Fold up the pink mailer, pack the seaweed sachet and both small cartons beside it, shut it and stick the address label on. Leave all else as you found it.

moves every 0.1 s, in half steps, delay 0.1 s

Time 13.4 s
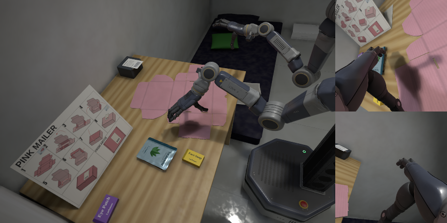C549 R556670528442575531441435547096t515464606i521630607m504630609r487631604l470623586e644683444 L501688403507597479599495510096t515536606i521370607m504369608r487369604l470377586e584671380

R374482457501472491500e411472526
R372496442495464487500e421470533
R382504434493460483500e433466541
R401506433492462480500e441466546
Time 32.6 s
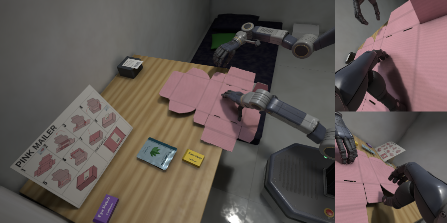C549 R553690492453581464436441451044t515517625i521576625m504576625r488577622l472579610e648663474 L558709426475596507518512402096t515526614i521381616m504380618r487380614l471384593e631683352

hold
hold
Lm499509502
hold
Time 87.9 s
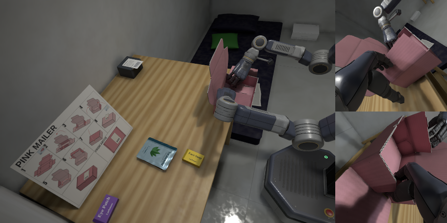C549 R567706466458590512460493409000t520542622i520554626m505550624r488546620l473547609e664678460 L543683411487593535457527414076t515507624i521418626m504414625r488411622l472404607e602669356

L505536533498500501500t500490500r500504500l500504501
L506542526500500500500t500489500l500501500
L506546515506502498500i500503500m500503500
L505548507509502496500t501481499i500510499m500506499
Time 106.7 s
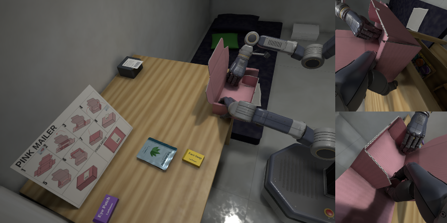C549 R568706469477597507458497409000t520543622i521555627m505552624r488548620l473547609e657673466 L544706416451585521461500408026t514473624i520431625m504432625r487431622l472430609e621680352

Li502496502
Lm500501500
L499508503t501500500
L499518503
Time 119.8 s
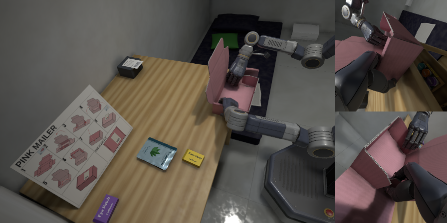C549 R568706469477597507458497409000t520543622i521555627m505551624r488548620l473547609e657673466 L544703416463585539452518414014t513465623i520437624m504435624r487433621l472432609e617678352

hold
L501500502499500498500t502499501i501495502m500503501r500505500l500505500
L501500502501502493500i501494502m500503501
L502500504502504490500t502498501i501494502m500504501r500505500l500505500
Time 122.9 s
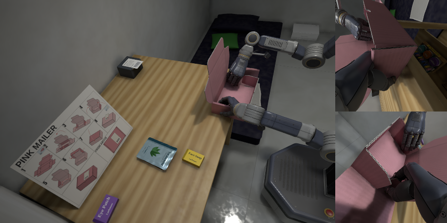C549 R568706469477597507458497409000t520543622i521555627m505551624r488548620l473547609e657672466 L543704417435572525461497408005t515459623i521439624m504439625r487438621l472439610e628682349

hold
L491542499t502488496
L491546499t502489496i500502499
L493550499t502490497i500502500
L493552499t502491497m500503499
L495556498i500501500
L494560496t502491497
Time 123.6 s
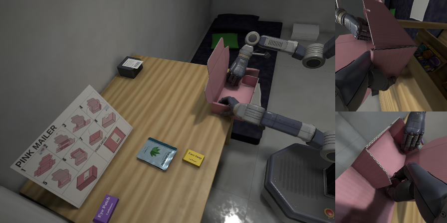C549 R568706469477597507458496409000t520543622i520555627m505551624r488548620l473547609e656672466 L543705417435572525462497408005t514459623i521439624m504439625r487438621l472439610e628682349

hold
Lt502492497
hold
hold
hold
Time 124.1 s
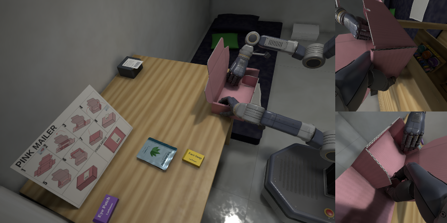C549 R568706469476597507458496409000t520543622i520555627m505551624r488548620l473547609e656672466 L543705417436573524462497407006t513460623i521439624m504439625r487438621l472439610e628682349

R504534509t500517493i499487495m500495498r500499499
R503530507t500499500i500499500m500499500r500499500
R502526506t500499500i500501500m500501500r500501500l500502500
R501522502t500498500i501503500m500503500r500503500l500503500
R500518500t500498500i500504500m500504500r500504500l499504500
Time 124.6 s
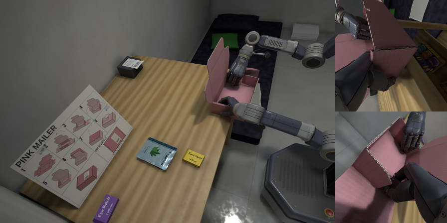C549 R569706469478597508457497410000t520541623i520557627m505553625r488549621l473548609e656672466 L543705417436573524462497407006t513460623i521439624m504439625r487438621l472439610e628682349

R499514498t499492500i500510499m500509500r500509500l499512501
R497510497t497481501i501518499m500516500r500518501l498520501 L494556496
R495506498t497478501i502524497m500515500r500521501l499523501
R495500498t497485501i502523497m500514500l500515500 L496558495
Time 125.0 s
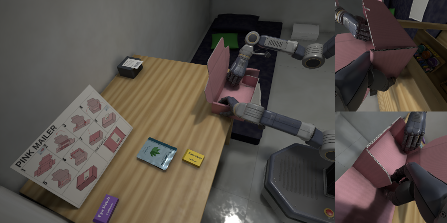C549 R569706469479597508457498410023t518529624i520567625m505565625r488563621l471564610e656673466 L543705417436573523462497407006t513460623i521439624m504439625r487438621l472439610e628682349

R495498498i502515497r500510500l501510499
R494496500t498496501i500500501l501505499 L498558494
R494496500i499493502m499502500 L498560494
Ri499491502
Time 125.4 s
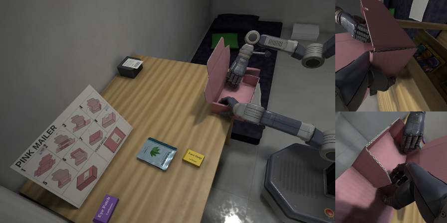C549 R569704469480598508457499410047t515517624i522583624m505576625r488576622l472578609e656672466 L543706417436573523462497407006t513460623i521439624m504439625r487438621l472440610e628682349

Rt499499500
hold
R494504500
hold
L499558492
Rt500500499
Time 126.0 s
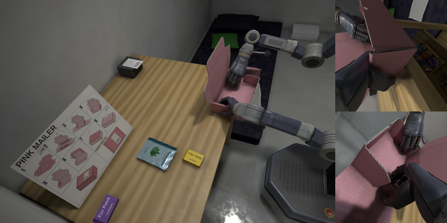C549 R569704469480598508457499410045t514516625i521576625m504577625r488577622l472578609e656672466 L543706417436573523463496407006t513460623i521439624m504439625r487438621l472440610e628682349

Rt500501499
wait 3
R490506498
Rt501501501
hold
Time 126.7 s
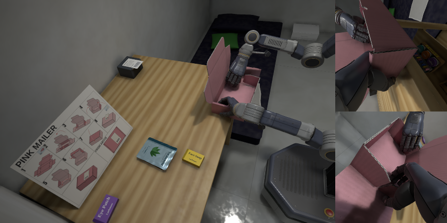C549 R569704469480598508457499410044t514517624i521576625m504577625r488577622l472578609e656672466 L543706417436574523463496407006t513460623i521439624m504439625r487438621l472440610e628682349

hold
hold
L497558493505504513500t503493498i500500501m500502500
L495556493507504517500t503495499i500499501
L493556494510506518500t503496499m500501500r500500501
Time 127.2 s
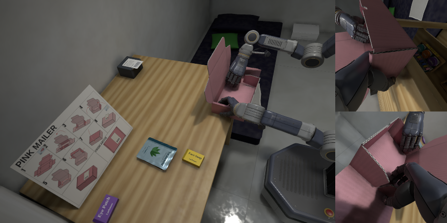C549 R569704469480598508457499410044t515517625i521576625m504577625r488577622l472578609e656672466 L543706417435573523463496407006t513460623i521439624m504439625r487438621l472440610e629682349

L490558496510506518500t503497499i500497500
R494506500t500501500
Lt501497500r500501499
Li500498501r500502499
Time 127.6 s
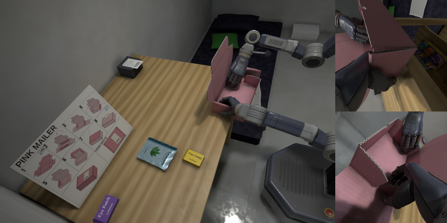C549 R569704469479597508458499409044t515518625i521576625m504577625r488577622l473579609e656672466 L543705417431568525462495408008t514461623i521438624m504439625r487438622l472440610e630683348

Lt501498500
Rl500501500 Lr501500500
L489560494509502507500m500501500
hold
Rt501500499
Lr499500500
Rl499499500
Rt501500500
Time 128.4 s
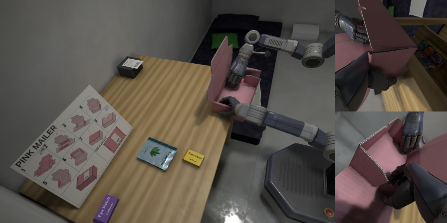C549 R569704469479597508457499410044t515518624i521576625m504577625r488577622l473580609e656672466 L543705418431568524462495408008t515461624i520438625m504438625r488438622l472440610e630683348

hold
Lt501497499
L491558493504502509500t501496498r500501500
Rt501500501 L490558491500504511500i500499500m500502499
L490556491500504511500
L491554489496504512500i501500500
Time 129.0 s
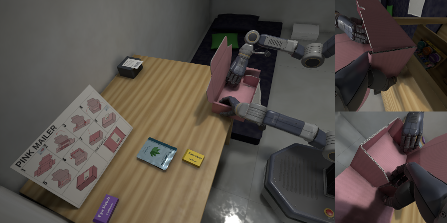C549 R569704469479598508457499410043t515518624i521576625m504577625r488577622l472579609e656672466 L543705417431568523462492408008t515461623i520437624m504438625r487438622l472440610e630683348

Rt501499500 L491552489495504515500
Rl501500500 L492550486494506516500
Rt500499500 L494548485493506514500
L494548485493504514500
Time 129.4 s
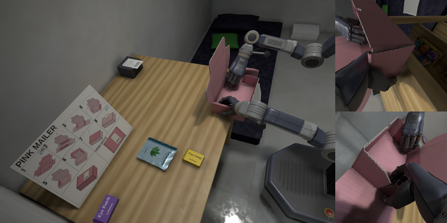C549 R569704469480598508457499410044t516517625i521576625m504577625r488577622l472579609e656672466 L542705417429568519463486408008t516460623i520437624m504438625r487439622l472440610e630682349

Rt499500500 L496546484493504514500
L498544484493506514500
hold
hold
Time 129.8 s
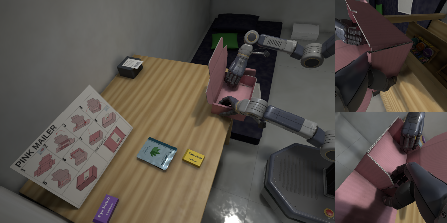C549 R568705469480598508457499410044t515517625i521576625m504577625r488577622l473579609e656672466 L542705416426566515462478410007t516460623i520437624m504439625r487439622l472440610e630682349

L499546487499502509500
hold
hold
L498544490
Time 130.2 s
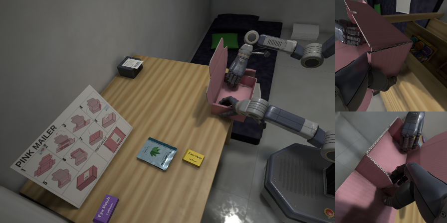C549 R568705469480598508457499410044t515517625i521576625m504577625r488577622l473579609e656672466 L542705415426565514463477410007t516461623i520438624m504439625r487439622l472440610e630682349

L497502499500500500500
hold
hold
hold
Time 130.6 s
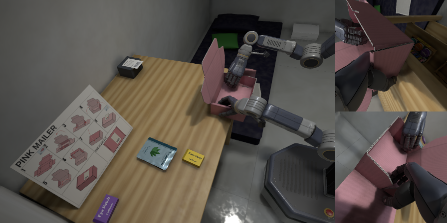C549 R568705469480598508457499410044t515517625i521576625m504577625r488577622l473579609e656672466 L541705416428568514462478410007t516460623i521437625m504439625r487439622l472440610e629682350

hold
hold
hold
L500500500500500500500
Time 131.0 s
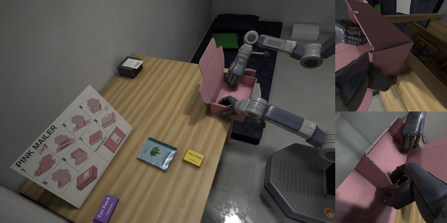C549 R568705469480598508457499410044t515517625i521576625m504577625r488577622l473579609e656672466 L541704416426566514462478410007t516460623i521437625m504439625r487439622l472440610e630682349

hold
hold
L503500497t499497500i500502500r500501500
hold
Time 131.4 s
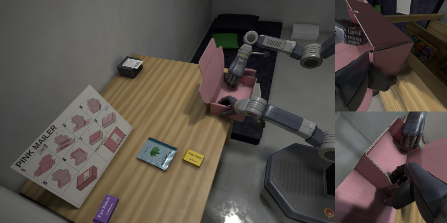C549 R568705469480598508457499410044t515517625i521576625m504577625r488577622l473579609e656672466 L541704416427567514462478410007t516460623i521436625m504439625r487439622l472440610e629682349

Lt500499500i500501500m500501500
Lt500500499i500499500m500499500r500499500
Lt500502500i500498500m500498500r500497500l500498500
Lt500503500i500496500m500497500r500496500l500496500
Lt500504500i500496500m500496500r500495500l500495500
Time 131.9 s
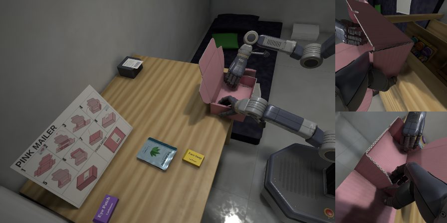C549 R568705469480598508457499410044t515517625i521576625m504577625r488577622l473579609e656672466 L541704416427567514462478410010t516461623i521435625m504437625r487438622l472439609e630682349

Lt500510500i500494500m500496500r500494500l500491500
Lt499512500i500494500m500497500
Lt499512500i500494500m500498500
Lt499508501m500499500
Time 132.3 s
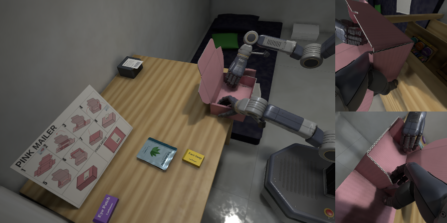C549 R568705469480598508457499410044t515517625i521576625m504577625r488577622l473579609e656672466 L541704416427567514462478410027t515472623i521428625m504432625r487432622l472430610e629682349

Lt500499500i500499500r500503500l500503500
Lt501486498i500506500m500503500
Lt503472492i500513498m500506498
Lt504465486i499520495m500511496
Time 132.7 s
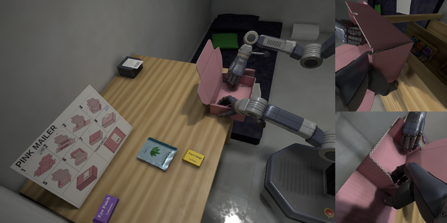C549 R568705469480598508457499410044t515517625i521576625m504577625r488577622l473579609e656672466 L541704416427567514462478410024t515469623i521428625m504433625r487434622l472432610e630682349

Lt502481492i499515495m500507497
L504508498502498504500t501495499i500506499m500505499r500503500l500503500
L505520496504492500500t500501501i500503500m500503500
L505520496506486493500t500505502i500500501m500502500
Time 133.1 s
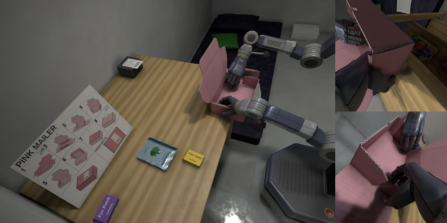C549 R568705469480598508457499410044t515517625i521576625m504577625r488577622l473579609e656672466 L541704416426566514464478409006t516457620i521435624m504437624r487436622l472434610e630682349

L506510500504484490500t500506502i500498500m501501500
L503496503503488486500t500506502i501497500m501500500
L504482505501494482500t500506502i501496501
L501472502502498478500t500503501i500498501m500501500r500501500l500501500
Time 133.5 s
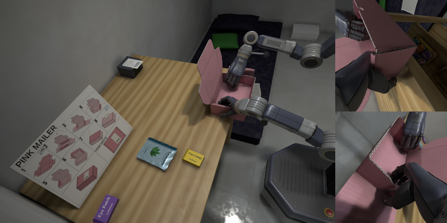C549 R568705469480598508457499410044t515517625i521576625m504577625r488577622l473579609e656672466 L542705416433574510470485406014t515465623i521434624m504436624r487437622l472435610e630682349

L499470498499502472500t500502501m500501500
L498472496498506468500t500501500i500499500
L498472496500508468500
L501470497498506468500m500501500
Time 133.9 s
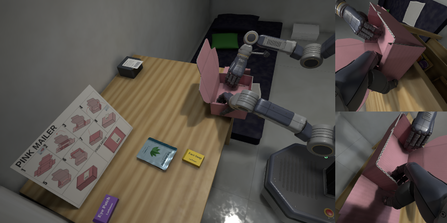C549 R568705469480598508457499410044t515517625i521576625m504577625r488577622l473579609e656672466 L543699416451587511465492407020t515469624i521432625m504436625r487438622l472436610e620679354

L502464495495504467500t500499500
L502462495495504467500
Ri500500501 L500462496495502467500
L502460495493502468500t500499500
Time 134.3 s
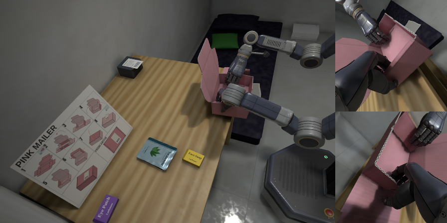C549 R568705469480598508457499410044t515517625i521576625m504577625r488577622l473579609e656672466 L544692415475596509460498408022t515470624i521431625m504435626r487438622l472436610e608672359

L502456495490500470500
L503466497491500478500
Lt500504500i500501500m500496500r500493500l500493500
L504498498499500498500
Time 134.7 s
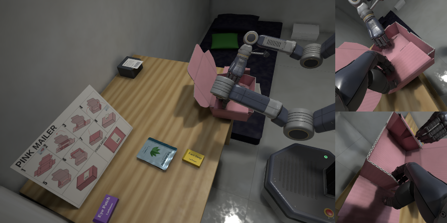C549 R568705469480598508457499410044t515517625i521576626m504577625r488577622l473579609e656672466 L544685414494600503459501409021t515470624i521432625m504436625r487438622l472436610e598663363

Li500501501
hold
hold
R489492500501496502500t500506500i500493500m500496501r500495500l500495500 Lt500505500i500495500m500496500r500496500l500496500
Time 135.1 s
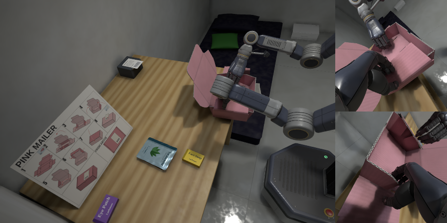C549 R568705469480598508457499410044t515517625i521576626m504577625r488577622l473579609e656672466 L545685414494600503460501409026t515474624i521433626m504432625r487431622l472429609e598663363

R479486502501492502500 Lt500513500i500485500m500487500r500488500l500488500
R476482504501490502500i500493499m500495500r500495500l499495500 Lt500515500i500479499m500485500r500487500l501488500
R476482504501490502500t500505500i500493500m500494500r500495500l499495500 Li500479499r500489500
R476484504501490502500t500505500i500494500m500494500r500495500l500495500 L502500499i500485499l500495499
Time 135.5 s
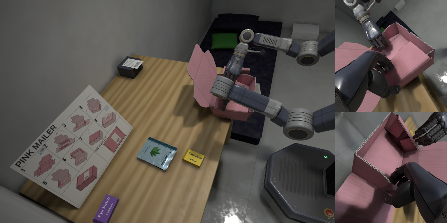C549 R563702469478597507463499407033t515522625i521569625m504572626r488571622l473573609e652669468 L544685414494600503460501409053t515486625i521418625m504419625r487420622l473418610e598663363

R479486502501490502500t500505500i500495500m500495500r500495500l500495500
R488490503t500505500i500493500m500494500r500495500l500495500 Li500496500l500498500
Rt500505500i500494500m500494500r500495500l500495500 Li500499500
R502498499501500502500t500505500i500494500m500494500r500495500l500495500 Li500502500
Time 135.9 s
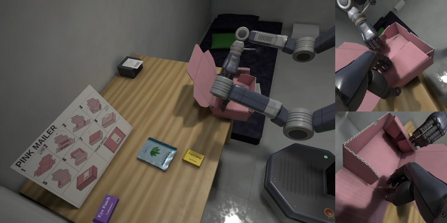C549 R559700470477597507468499405020t515528625i521561626m504565626r488565622l472567609e647665470 L544685414494600503460501409062t515490624i521409625m504417625r487416622l472414609e598663363

R504500498t500505500i500493500m500494500r500495500l500495500 Li500503500
R508510499t500506500i500493500m500494500r500495500l500495500 L504496494510492504500i500505500
R511520495t500506499i500494499m500494499r500495500l500495500 L505494487523486508500i500505501
R512524493499500498500t500506499i500496499m500494499r500495500l500495500 L504496488527486508500i500504501
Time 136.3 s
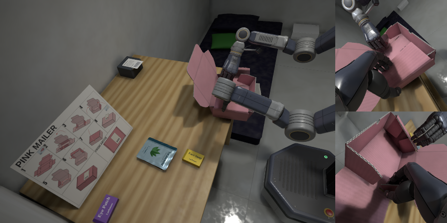C549 R560701470477597507468499405008t515533625i521554626m504558626r488560622l472561609e647665470 L545684414493600507462503408060t515490624i521412625m504417625r487416622l473414609e599665362

R510524494498500496500t500504500m500494500r500495500l500495500 L498500496527492508500i500503501
R507528497499500492500t502514496i499491497m501497499r500491500l500491500 L494510507525498507500i500502500
R502526499497500488500t503528487i499484493m501494496r500496500l500496500 L491522515520500507500i500502500
R503522501t505538478i498479489m501491494 L494536516511502506500
